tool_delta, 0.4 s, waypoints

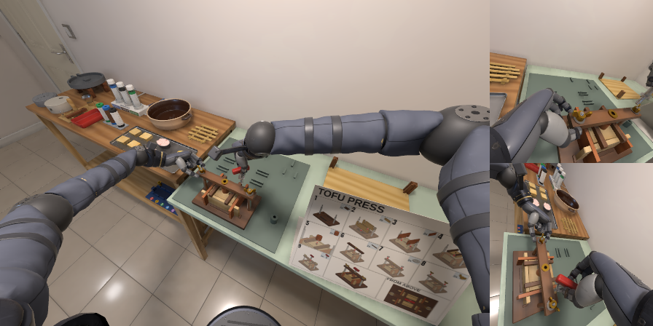R -11 445 400, 1 100 -1, -34 1 94, 4, tips 15 32 124, 16 58 125, 7 45 62, -10 42 56, -22 42 51. L -179 559 487, 73 57 -39, -48 1 -88, 15, tips 16 -26 124, 16 -67 125, 7 -45 63, -10 -43 56, -22 -42 51. Base. Camera 1515, 0 72 69, 100 0 0

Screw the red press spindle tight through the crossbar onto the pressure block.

R543545514499500455496t501514496i502486496m500499501r500500500l500500500 L495500503500500500486t502472490i504526490m500500500r500501501l500500500 B500500500
